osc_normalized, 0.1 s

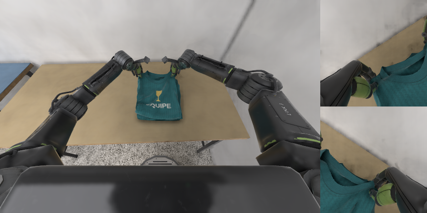R 656 -80 136, 2 13 -99, 100 7 3, 0, tips 17 45 121, 21 60 125, 4 59 125, -13 55 122, -28 57 109. L 644 128 139, 3 -14 -99, -100 -2 -2, 0, tips 17 -46 122, 22 -60 126, 4 -56 124, -12 -52 122, -28 -54 109. Base. Head 0 57. Camera 95 0 626, 54 0 -84, 0 -100 0

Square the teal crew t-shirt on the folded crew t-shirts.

[0.010, -0.009, 0.002, 0.002, -0.017, -0.003, 0.99, 0.000, 0.000, 0.000, 0.000, 0.000, 0.000, 0.000, 0.000, 0.000, 0.000, 0.000, 0.000, 0.000, 0.000, 0.000, 0.019, -0.006, -0.002, -0.003, -0.004, -0.007, 1.00, 0.000, 0.000, 0.000, 0.000, 0.000, 0.000, 0.000, 0.000, 0.000, 0.000, 0.000, 0.000, 0.000, 0.000, 0.000, 0.000, 0.000, 0.000, 0.000, 0.000]
